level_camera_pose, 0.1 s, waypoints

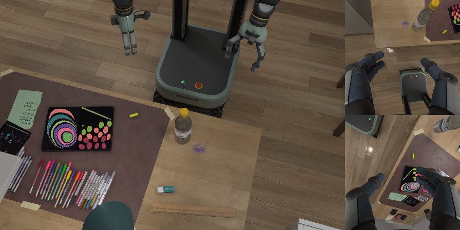R -149 956 825, -2 100 -6, 28 -5 -96, 69, tips 0 -48 146, 12 37 147, -12 37 147. L 248 978 770, -21 93 -31, -92 -8 39, 80, tips 0 49 147, 12 -48 147, -12 -48 147. Camera 1293, 1 87 49, 100 -1 0
R463739456498600494528495404069t500500500i500500500m500500500 L562745443479593469408492539080t500500500i500500500m500500500

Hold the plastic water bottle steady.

R467741452498600491491491401061t500506500i500499500m500499500 L559752441471586458410490543083t500507499i500493499m500493499
